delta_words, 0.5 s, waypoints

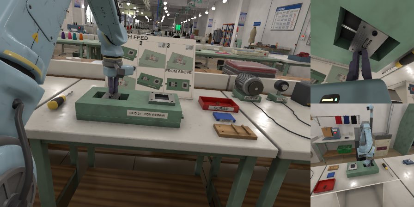R -140 221 674, -1 100 1, -77 0 -63, 7. Base. Camera 298, 3 36 93, 100 -8 0

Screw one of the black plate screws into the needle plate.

R away 5 cw 67 close 7
